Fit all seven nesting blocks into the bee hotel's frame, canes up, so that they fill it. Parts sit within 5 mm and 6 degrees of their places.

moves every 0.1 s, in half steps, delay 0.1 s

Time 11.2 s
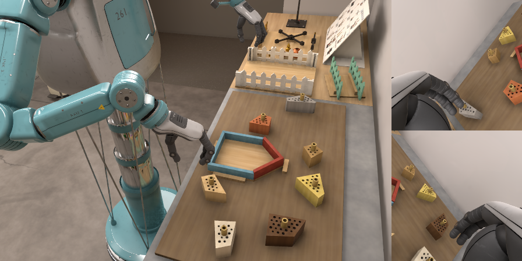C539 R486636393500600500600500490045t515517624i524577625m506577625e391603386 L540635543500600500417500556045t515483624i524423625m506424625e484571618

Re512530485 Le500524506
Re514530485 Le500524506
Re514530485 Le499526504
Re515528484 Le499526504
Re515528484 Le499526504
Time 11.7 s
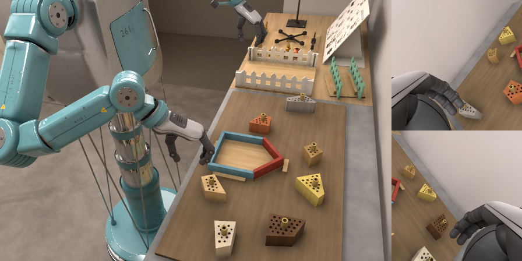C539 R486635392500600500600500490045t515517624i524577625m506577625e394611382 L540635543500600500417500556045t515483624i524423625m506424625e484578620

Re515528484 Le499528504
Re518528485 Le501528504
Re518528485 Le501528502
Re518526485 Le501530502
Re520526484 Le501530502
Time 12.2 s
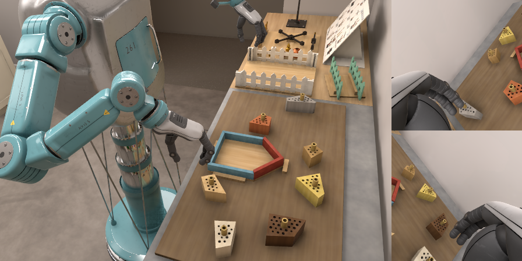C539 R486635393500600500600500490045t515517624i524577625m506577625e398619378 L540635543500600500417500556045t515483624i524423625m506424625e484585621

Re520526484 Le503530501
Re522526484 Le503532501
Re522526486 Le504534501
Re522524486 Le504534501
Re522522486 Le506536498
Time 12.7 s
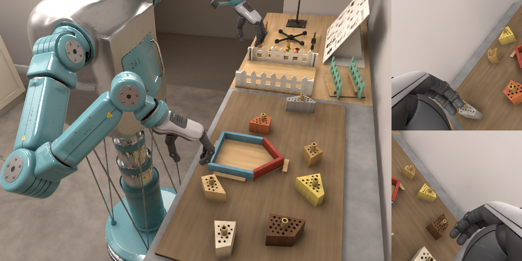C539 R486635392501600500600499490045t515517624i524577625m506577625e403626374 L540635543500600500417500556045t515483624i524423625m506424625e485594621

Re522522486 Le506536498
Re522520486 Le508536497
Re522520486 Le509538497
Re525520487 Le509538497
Re523518487 Le511536496
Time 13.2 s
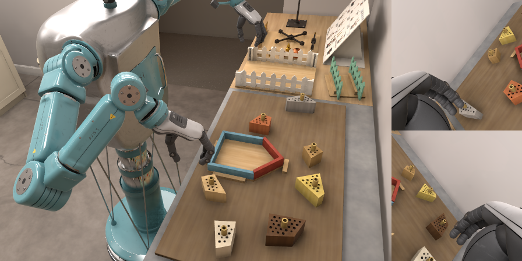C539 R486635393501600500600499490045t515517624i524577625m506577625e409631370 L540635543500600500417500556045t515483624i524423625m506424625e487603620

R500502500e519514489 Le511534496
R500502500501500502500e518512491 Le511530496
Re518512491 Le511528496
Re516512492 L500502500e511526496
Re514512493 Le511526496
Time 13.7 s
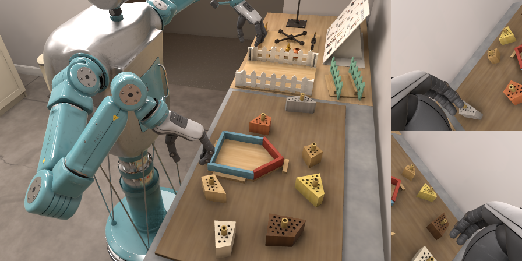C539 R486636393500600500600500490045t515517624i524577625m506577625e414635367 L540635543500600500417500556045t515483624i524423625m506424625e490611619

Re513510493 Le511524496
Re511510494 L500502500e511522496
Re511508496 Le509520497
Re509508497 Le509516497
R500502500e508508497 Le508514497
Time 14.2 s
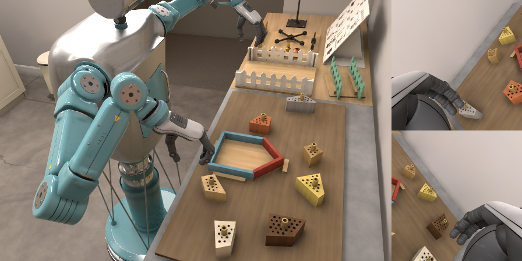C539 R486636393500600500600500490045t515517624i524577625m506577625e417637366 L540636543500600500417500556045t515483624i524423625m506424625e492617618

Re505506496
hold
L500502500
hold
hold
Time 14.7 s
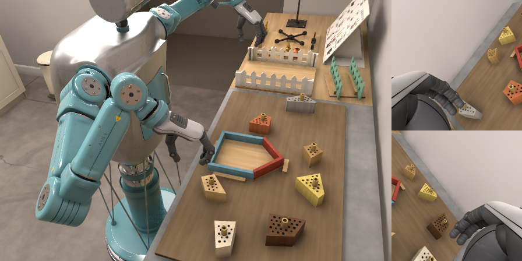C539 R485636393500600500600500490045t515517624i524577625m506577625e418637365 L539636543500600500417500556045t515483624i524423625m506424625e493618617

hold
R502504499 L502502499
R502512499e492502494 L502512499e504514499
R502528499e484506491 L502528499e506530498
R502542499e479514488 L502542499501500502500e503540501
R502552499e475520490 L502552499e498536505
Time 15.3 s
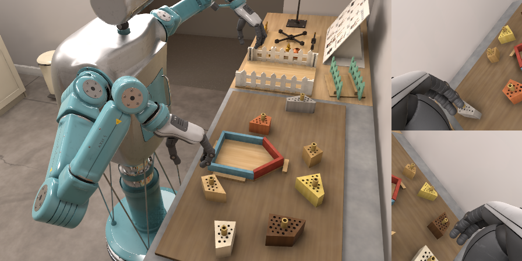C539 R486641392500600500600500490045t515517624i524577625m506577625e415639364 L540641543500600501417499556045t515483624i524423625m506424625e494623617

R502558499e474524492 L502558499e490532508
R502554499e478524493 L500556500e486526509
R500548500e485526495 L500548500e487520507
R498540501e490524495 L500540500e487514505
R498540501e492528496 L500540500e482506504
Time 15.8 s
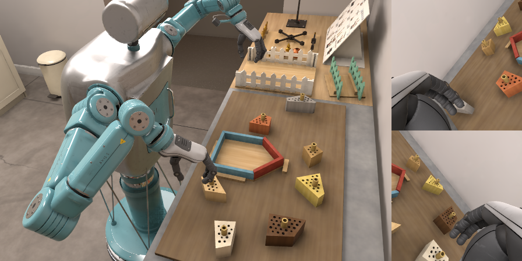C539 R486655392500600500600500490045t515517624i524577625m506577625e410646362 L540655543500600501417499556045t515483624i524423625m506424625e491630619

R498540501e496532495 L498540501e478504504
R498532501e501528496 L498530501e479506501
Re499514496 L498514501497500499500
R498502501 L498504501
hold
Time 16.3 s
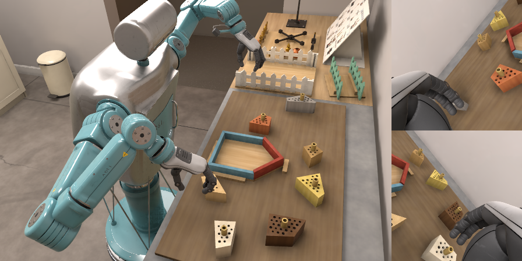C539 R486661392500600500600500490045t515517624i524577625m506577625e409651361 L540661543500600500417500556045t515483624i524423625m506424625e486629620

hold
hold
R504502501t500501500i500499500 L502502499500502500500t500499500i500501500m500501500
R515506499500504500500t500505500i500495500m500495500e479454501 L511504496500508500500t500495500i500505500m500505500
R525510493500510500500e451390511 L525508493500516500500
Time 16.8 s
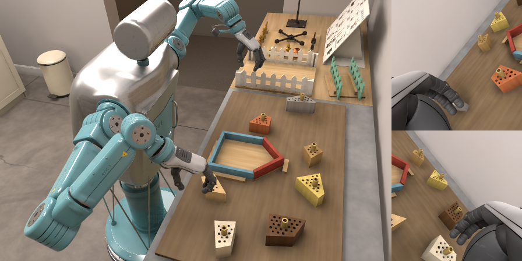C539 R486661393500600500600500490044t515517624i524577625m506577625e408647361 L540661543500600500418500557044t515483624i524424625m506424625e487630620

R533512492500514500500t500505500i500495500m500495500e459362521 L533512492500520500500t500496500i500505500m500505500
R550516493500518500500t500504500i500496500m500496500e497354527 L543516491500528500500t500496500i500504500m500504500
R573522491502524499500i500498500m500499500e543360531 L562524484500538500500e587612458
R590528489499528498500t500507499i500497499m500497499 L577530479500546500500t500501500i500501500m500501500e596616440
R600532488499532498500t500501500i500499500m500499500 L587532475502554499500t500496499i500503499m500503499e594592424
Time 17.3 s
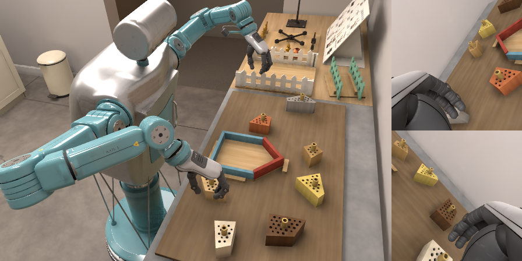C539 R499665390499600500596501474031t515524624i524570625m506570625e411610369 L552665540500600499435500576031t515477624i524430625m506431625e506653612

R606534488501534497500t500503499i500497499m500497499 L591532474502558499500t500499500i500501500m501500500e586560418
R610538486501536497500t500498500i500501500m500501500 L594536473502560499500t500498500i500501500m500501500e580536414
R610538486499536498500i500500501m500500501e631496521 L597536474502562499500t500495500i500502500m500502500
R608536487499536498500i500501501e622530509 L595534475499560498500t500500501i500499500m500499500
R603534486501534497500e611548507 L589532475499556498500i500499500
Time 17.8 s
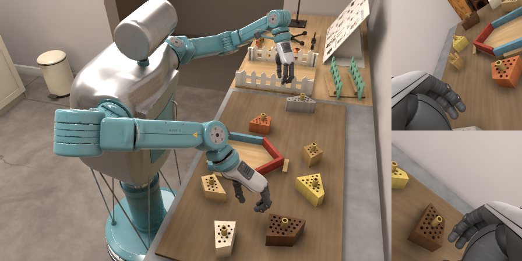C539 R530675386499600500582501443029t515525624i524569626m506569626e445602376 L579675533499600500490500599025t516473624i524433625m506433625e527661587

R587530488501530497500e590550508 L575526479501548497500
R567522491499522498500e568550506 L558520484501536497500
R537512495499512498500 L531510493501520497500
R512504498
R500498500499502498500
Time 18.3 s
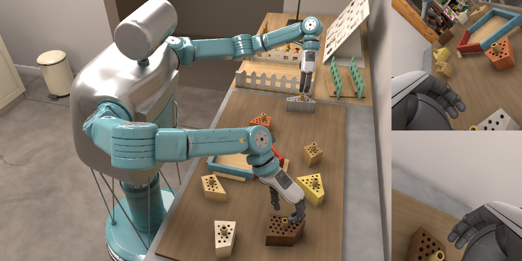C539 R544680384499600500571501430029t515525624i524569626m506569626e460611378 L591679529499600501518499598029t515475625i524431625m506431625e536655570

R500500500
hold
hold
hold
R499518498i500499499m500499499e500520489
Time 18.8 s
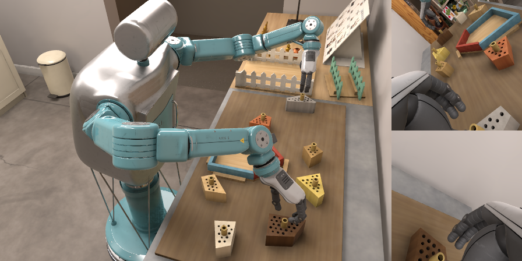C539 R544680384500600500571500430029t515525624i524569626m506569626e460611378 L591679529500600501517499599029t515475625i524431625m506431625e536655570

R499538498t500504500i500497499m500497499e502536482
R499544498t500501501i500497500m500497500
R500536500t500504500i500497500m500495500
R500528500t500504500i500497500m500495500
R500522500t500505500i500496500m500495500
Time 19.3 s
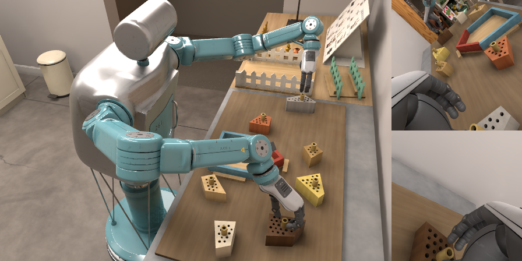C539 R544689384500600500571500430022t515528624i524565625m506564625e462617376 L591679529500600501517499599029t515475625i524431625m506431625e536655570

R500512500t500504500i500496500m500495500
R500506500t500504500i500496500m500495500
Rt500504500i500496500m500495500
Rt500504500i500496500m500495500
Rt499499500i500496500m500501500
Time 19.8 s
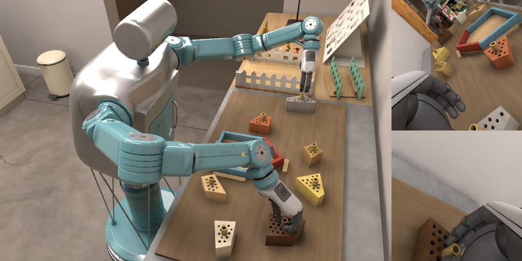C539 R544691384500600500571500430010t516533625i524559625m506557626e462618376 L591679529500600501517499599029t515475625i524431625m506431625e536655570

Rt500504499i500499500m500499499
Rt500508497i499498499m500497498
Rt501507498i499500499m500497499
Ri499498499m500496499
hold
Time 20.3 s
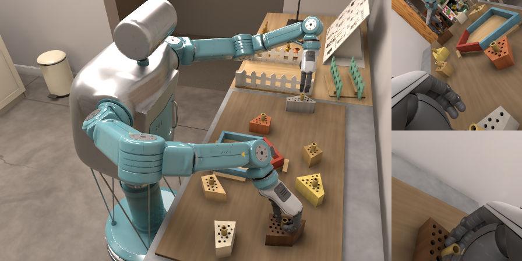C539 R544691384500600500571500430009t516534624i523560625m507557625e462618376 L591679529500600501517499599029t515475625i524431625m506431625e536655570

Ri500497499
hold
hold
Rt500506498
R500492500
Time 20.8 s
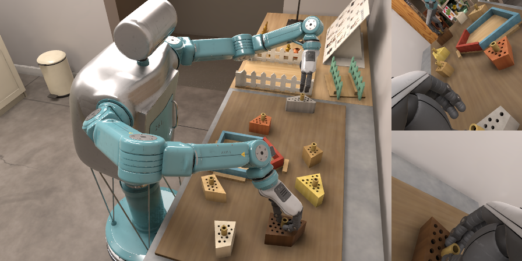C539 R544691384500600500571500430008t516534624i524559625m507556625e462618376 L591679529500600501517499599029t515475625i524431625m506431625e536655570

R500484500t499507498
R500470500i499497499
R500458500
R500448500m499496498
R500448500t500508498i499496499
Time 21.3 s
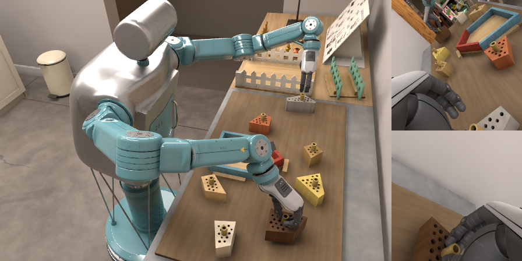C539 R544683384500600500571500430008t516534624i524559625m507557626e460614376 L591679529500600501517499599029t515475625i524431625m506431625e536655570

R500468500
R500488500
hold
hold
R489498523500486500500 L500500500
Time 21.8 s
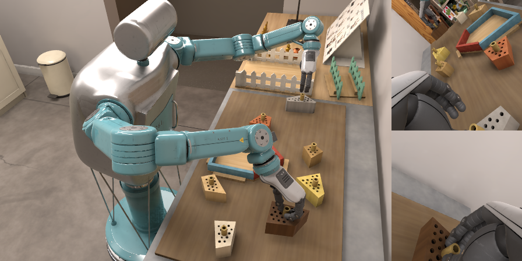C539 R544679384500600500571500430008t516535624i523559625m506556625e460612376 L591679529500600501517499599029t515475625i524431625m506431625e536655570

R479498548500470500500
R467498573499456498500
R460498589501444497500
R456498596502440499500e471506483
R457498598500440500500
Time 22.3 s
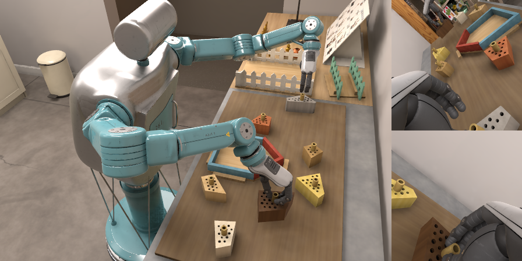C539 R537678401501600500591499459008t516535624i523559625m506556625e453612373 L591679529500600501517499599029t515475625i524431625m506431625e536655570

R457498598500438500500
R457498598502438499500
R457498598503438501500
R456500596503440501500
R457500598502440499500
